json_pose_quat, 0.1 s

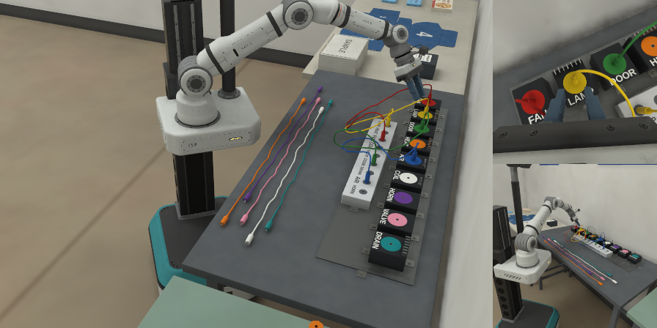R 256 763 122, 49 30 -82, 52 -85 0, 29. Base. Camera 1651 -252 994, -78 21 -59, 26 96 0
{"arm": {"position": [0.256, 0.763, 0.122], "rotation": [0.084, -0.918, -0.256, -0.292], "gripper": 0.029}, "base": [0.000, 0.000, 0.000]}

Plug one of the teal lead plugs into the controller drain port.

{"arm": {"position": [0.227, 0.739, 0.162], "rotation": [0.077, -0.923, -0.258, -0.273]}}
